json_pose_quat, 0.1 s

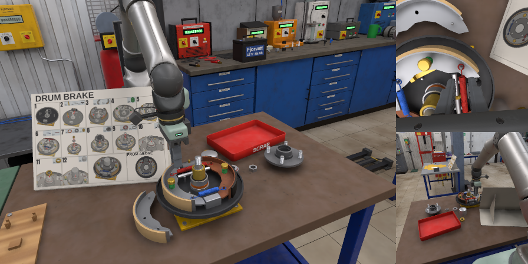R 656 -24 112, 0 1 -100, -100 0 0, 18. Camera 1232 -169 487, -84 31 -44, 37 93 -6
{"arm": {"position": [0.656, -0.024, 0.112], "rotation": [0.001, -0.707, 0.707, 0.004], "gripper": 0.018}}

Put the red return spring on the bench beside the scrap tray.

{"arm": {"position": [0.656, -0.024, 0.110], "rotation": [0.001, -0.708, 0.706, 0.001]}}
